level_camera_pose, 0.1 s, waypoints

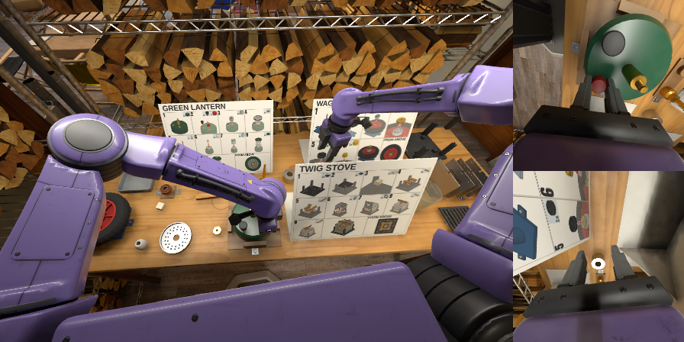R 248 542 435, 0 100 0, 28 0 -96, 46. L 26 620 195, 0 100 0, -12 0 99, 27. Base. Camera 714, 0 84 55, 100 0 0
R562635359500600500528500404046 L506655299500600500488500599027 B500500500

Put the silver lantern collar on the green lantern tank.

R562636359499600500528500404046 L506655299500600500548500588000
